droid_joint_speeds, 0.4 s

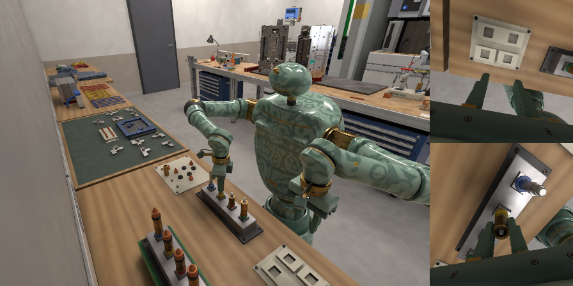R joints 111 17 -97 103 130 -101 160, 445 -21 106, 0 0 -100, -70 -72 0, 23. L joints 126 69 -94 114 153 -130 94, 424 339 209, 0 -1 -100, 1 -100 1, 40. Torso joints 264. Base. Camera 865 565 700, -49 -73 -48, -82 57 -2

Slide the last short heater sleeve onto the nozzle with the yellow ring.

[-0.06, -0.01, -0.03, 0.00, -0.09, 0.05, -0.01, 0.69, 0.00, 0.00, 0.00, 0.00, 0.00, 0.00, 0.00, 0.63, 0.000, 0.000, 0.000, 0.000]
